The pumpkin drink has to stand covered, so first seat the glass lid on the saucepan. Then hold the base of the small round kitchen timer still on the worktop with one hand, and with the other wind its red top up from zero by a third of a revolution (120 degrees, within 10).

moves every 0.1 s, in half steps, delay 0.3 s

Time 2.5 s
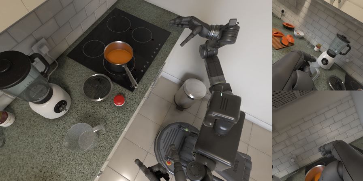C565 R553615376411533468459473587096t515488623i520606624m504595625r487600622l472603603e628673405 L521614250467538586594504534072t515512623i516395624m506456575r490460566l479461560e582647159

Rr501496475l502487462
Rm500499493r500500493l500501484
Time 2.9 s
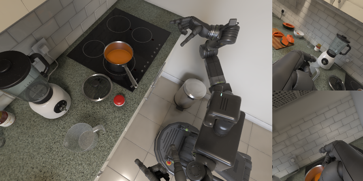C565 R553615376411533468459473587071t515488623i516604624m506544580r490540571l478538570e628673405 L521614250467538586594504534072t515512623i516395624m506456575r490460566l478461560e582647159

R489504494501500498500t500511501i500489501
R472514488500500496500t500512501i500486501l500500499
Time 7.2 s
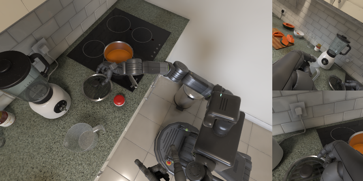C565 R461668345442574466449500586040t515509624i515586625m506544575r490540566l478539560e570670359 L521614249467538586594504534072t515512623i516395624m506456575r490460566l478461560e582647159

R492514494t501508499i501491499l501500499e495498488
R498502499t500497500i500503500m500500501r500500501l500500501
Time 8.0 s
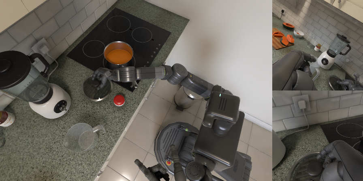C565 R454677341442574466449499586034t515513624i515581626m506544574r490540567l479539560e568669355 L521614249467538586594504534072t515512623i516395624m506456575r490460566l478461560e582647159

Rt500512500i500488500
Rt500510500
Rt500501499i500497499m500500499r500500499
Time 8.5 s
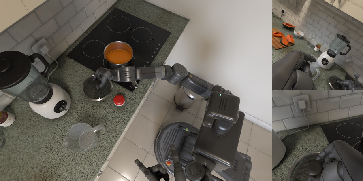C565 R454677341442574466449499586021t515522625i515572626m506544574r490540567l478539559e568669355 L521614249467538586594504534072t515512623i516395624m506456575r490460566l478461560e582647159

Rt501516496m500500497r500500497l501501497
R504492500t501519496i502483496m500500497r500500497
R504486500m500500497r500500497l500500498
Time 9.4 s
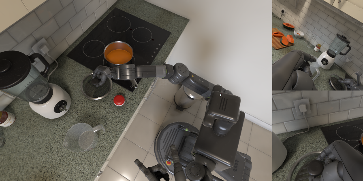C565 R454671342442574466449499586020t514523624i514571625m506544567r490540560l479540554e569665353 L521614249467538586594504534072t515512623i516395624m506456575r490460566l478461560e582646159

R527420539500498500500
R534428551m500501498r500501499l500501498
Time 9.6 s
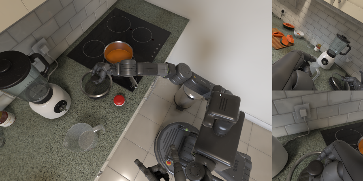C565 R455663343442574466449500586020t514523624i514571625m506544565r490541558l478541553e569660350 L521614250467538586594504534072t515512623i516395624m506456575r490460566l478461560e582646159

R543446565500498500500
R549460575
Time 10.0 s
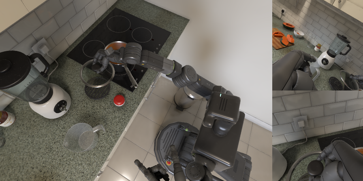C565 R460648351442574465448500586020t514523624i514571625m506545563r490541557l478542551e571651341 L521614249467538586594504534072t515512623i516395624m506456575r490460566l478461560e582647159

R555504585500498500500
R553514584499498502500
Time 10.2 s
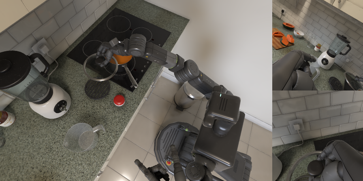C565 R464645358442574465448499585020t514523624i514571625m506545562r490542557l478542551e574649348 L521614250467538586594504534072t515512623i516395624m506456575r490460566l478461560e582646159

R551522580
R550526578500498500500
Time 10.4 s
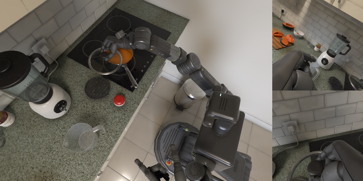C565 R470645367443574465447500585020t514523624i514571625m506545562r490542556l478542550e578649359 L521614250467538586594504534072t515512623i516395624m506456575r490460566l478461560e582647159

R546522569
R538518558
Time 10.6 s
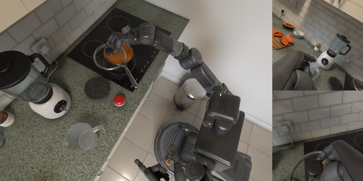C565 R475647375442574465447499585020t514523624i514571625m506545562r490542556l478542550e583651369 L521614250467538586594504534072t515512623i516395624m506456575r490460566l478461560e582647159

R528512542
R519506528 L503498499
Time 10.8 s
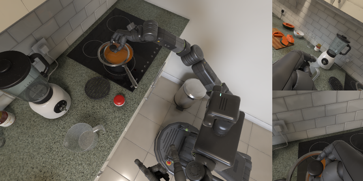C565 R479650383443574464446499584020t514523624i514571625m506545562r490542556l478542550e588654377 L521614250467538586594504534072t515512623i516395624m506456575r490460566l478461560e582647159

R511502513
R506498505
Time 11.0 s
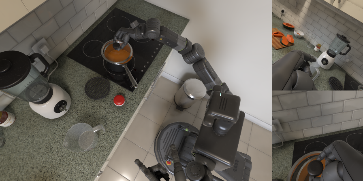C565 R483652389443574464446499584020t514523624i514571625m506545562r490542556l478542550e592656382 L521614250467538586594504534072t515512623i516395624m506456575r490460566l478461560e582647159

hold
hold
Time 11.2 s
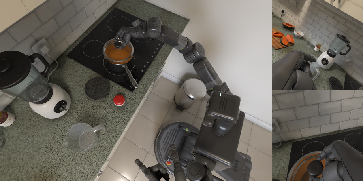C565 R484653391443574464446499584020t514523624i514571625m506545562r490542556l478542550e594657384 L521614250467538586594504534072t515512623i516395624m506456575r490460566l478461560e582647159

hold
R504502500
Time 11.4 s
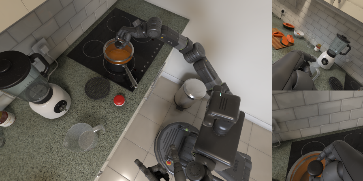C565 R484653391443574464446499584020t514523624i514571625m506545562r490542556l478542550e594658384 L521614250467538586594504534072t515512623i516395624m506456575r490460566l478461560e582647159

R503506499
R503514499
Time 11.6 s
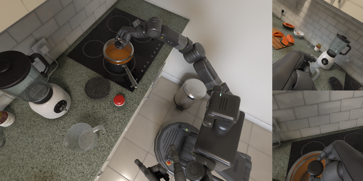C565 R484653391443574464446499584020t514523624i514571625m506545562r490542556l478542550e594657384 L521614249467538586594504534072t515512623i516395624m506456575r490460566l478461560e582647159

R502516496
R503516499
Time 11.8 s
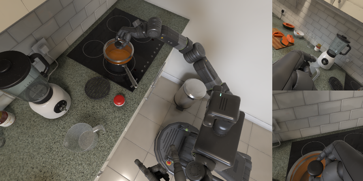C565 R484653391443574464446499584020t514523624i514571625m506545562r490542556l478542550e594658384 L521614249467538586594504534072t515512623i516395624m506456575r490460566l478461560e582647159

R503512499
R504508502
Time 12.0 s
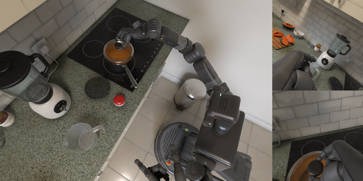C565 R484655391443574464446499584020t514523624i514571625m506545562r490542556l478542550e594658385 L521614250467538586594504534072t515512623i516395624m506456575r490460566l478461560e582647159

R504506500
hold
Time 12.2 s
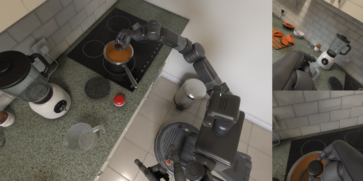C565 R484657391443574464446499584020t514523624i514571625m506545562r490542556l478542550e595660386 L521614250467538586594504534072t515512623i516395624m506456575r490460566l478461560e582647159

hold
hold
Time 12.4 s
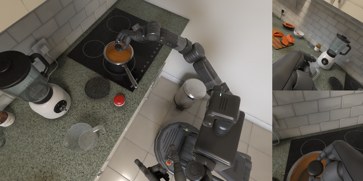C565 R484658391443574464446499584020t514523624i514571625m506545562r490542556l478542550e595660387 L521614250467538586594504534072t515512623i516395624m506456575r490460566l478461560e582647159

Rt501513497i503486497 L495502497504500497500t500497501i500502501
Rt500505499i501495499 L485506494507502495500t500492501i499508501
R502496501t500499500i500501500 L472512488512504490500t500489501i499511501
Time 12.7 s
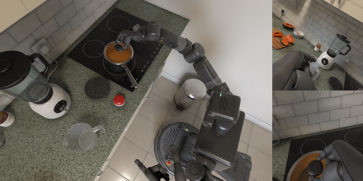C565 R484658391443574464446499584020t515523624i514571625m506545562r490542556l478542550e596661387 L521614249467538586594504534072t515512623i516395624m506456575r490460566l478461560e582647159

R503494499t500499500i499501500 L457518482516506486500t500493502i500506502m500500499
R506486501500498500500t500498500i499502500 L442524477524508481500t500479501i501520502m500500497r500499498l500500498
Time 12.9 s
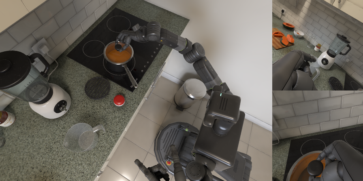C565 R484658391443574464446499584020t515523624i515571625m506545562r490542556l478542550e596661387 L521614249467538587594503535071t515512623i516395624m506456575r490460566l478461560e582647158

R509480500t500498500i500502500 L432530474528508476500t500497500i500503500m500501500r500499500l501500500
R513474496500494500500t500495500i500506500m500499502r500499501l500499501 L429532472529508474500t500486500i500514500m500500499r500500499l501500499
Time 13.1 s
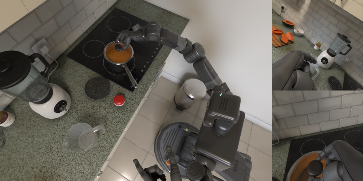C565 R484658391443574464446499584022t515521624i515571625m506545562r490542556l478542550e595661387 L518616248469536588594499533061t515505624i515402625m506456575r490460566l478461560e579649158

R516472486503490499500t501489500i501511500m500499506r501497503l501497503 L427532471529508474500t502474497i502526496m500500497r500500497l501499498
R517476473505484498500t501485500i501515499m500498507r500498506l500499504 L429532472529510474500t500500499i500499499m500500501r500500501l500500501
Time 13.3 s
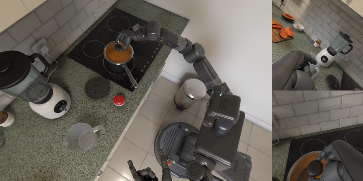C565 R484658391443574464446499584024t514520624i514573626m506545562r490542556l478542550e595660387 L512618246474531591595491530054t515500626i515407627m506456574r490460566l478461560e574653156

R513482457506476497500t501485500i501515500m500499507r500499505l501498506 L428534474529510474500t500514499i500485499l500500501
R506496440508470497500t500490500m500500506 L432536478528508476500m500500502r500500502
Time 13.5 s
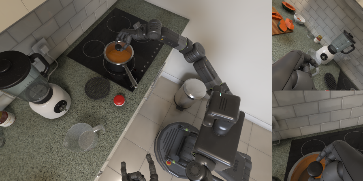C565 R485656391444574463445499583026t514519624i514575626m506545563r490542556l478542551e596659386 L505621244479523595594479526044t515494626i515413627m506457574r490460565l479461559e567660155

R502504427509466496500i500504500r500500502l500500503 L442536486524508481500i499489499m500500501
R501510420509464496500r500500502l500500502 L461540505514510487500e464546508
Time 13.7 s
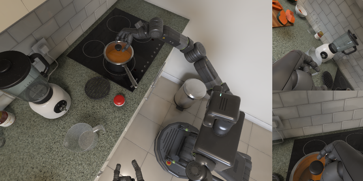C565 R487653388446575462440498580038t515510624i515584625m506544568r490540559l478540553e596658386 L497624241484515598593468520019t516477625i516430626m506456571r490460564l479460558e561666154

R501510420509462496500m500500501r500500502 L484542523501510494500e489514503
R503512420509462496500m500500501r500500502 L510546546488510505500e503498499
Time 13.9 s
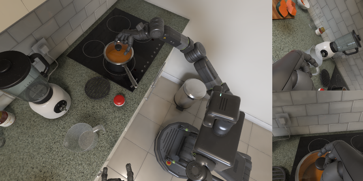C565 R487653382451577459433497574051t515502624i515593625m506543571r490540562l478539557e596658386 L490628238488506599590458513048t515496625i515409626m506457574r490460566l479461559e554674155

R503512420509464496500r500500502l501500501 L529550565479510514500e499496502
R499512419509464496500 L541554578472512519500e499488502
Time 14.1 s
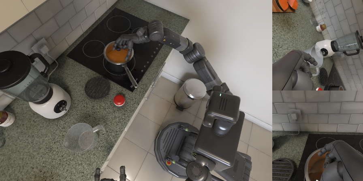C565 R487654374458579456424496565053t515500624i515593625m506543573r490540563l478540558e594659385 L485632238492501600588453507053t515500625i515407625m506457574r490460566l479461559e549680156

R498512418509462496500 L544556581468512522500e505466503
R499512419511462497500 L539554586468512522500e519434503
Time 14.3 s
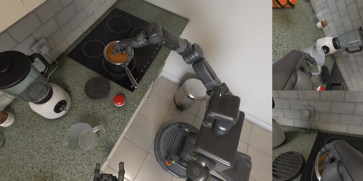C565 R487655366465581453416495554053t515500624i515593625m506543574r490540564l478539558e592659384 L485637242496504600588453505054t515500625i515407625m506457574r490460566l479461559e550679156

R501512420511464497500 L529552587468512522500
R499512419509464496500 L515552593469512520500
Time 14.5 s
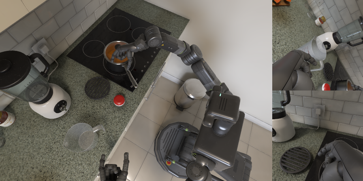C565 R487657358473583452410495543053t515500624i515593625m506543574r490540565l479539559e590660382 L489643250499512599591460506054t515500625i515407625m506457574r490460566l479461559e550678156

R499512419509464496500 L499548597471512521500
R499514419509464496500 L487548599472512519500
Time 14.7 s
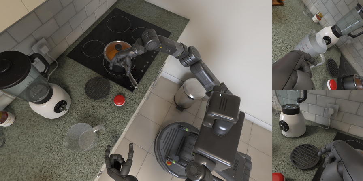C565 R487659349480585452405495530053t515500624i515593625m506543574r490540566l479539559e587660379 L493649258502523597594468506054t515500625i515407625m506457574r490460566l479461559e551673156

R500512421509464496500 L479548602472512519500
R501508433508470497500 L474546602474510520500
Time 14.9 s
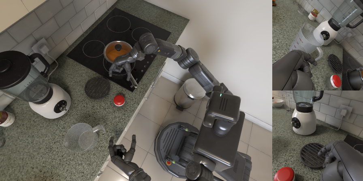C565 R487660341488587453402496518053t515500624i515593625m506543574r490540566l479539559e583660375 L495655267504534594597475505054t515500625i515407625m506457574r490460566l479461559e553661159

R502506445505476498500 L475544600474510520500
R502504461505482498500 L480538591477510518500e459442605
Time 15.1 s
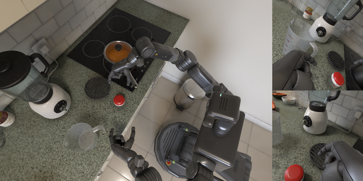C565 R487662332495589455400497505053t515500624i515593625m506543574r490540566l479539559e580660370 L493661277505544590598482503054t515500625i515407625m506457574r490460566l479461559e552649166

R502502474503488499500 L483530577481508515500e451478581
R503500486 L485520551487504511500e457498552
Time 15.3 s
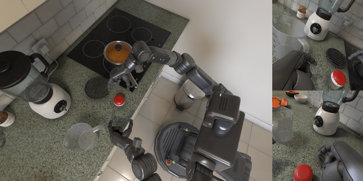C565 R487663325502590457400498493053t515500624i515593625m506543574r490540566l479539559e577659365 L491667287506553585599489500054t515500625i515407625m506457574r490460566l479461559e549638176

L491510531492502507500e471500534
L499502515e484500519
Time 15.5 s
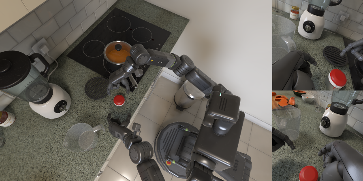C565 R487664321505591459401499486053t515500624i515593625m506543574r490540566l479539559e575659362 L489672297506560580600495497054t515500625i515407625m506457574r490460566l479461559e545631187

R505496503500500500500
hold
